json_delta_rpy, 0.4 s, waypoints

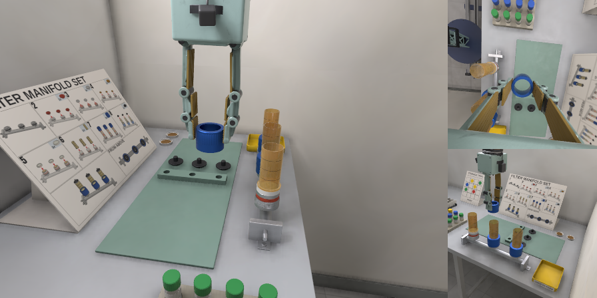R 679 -218 204, 2 0 -100, 100 -5 2, 58. Camera 581 267 389, 13 -90 -43, -99 -15 2

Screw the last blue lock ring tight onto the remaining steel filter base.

{"arm": {"position": {"x": -77.1, "y": 17.7, "z": 41.9}, "rotation": {"roll": 0.1, "pitch": 1.1, "yaw": 36.2}, "grip": 0.29}}
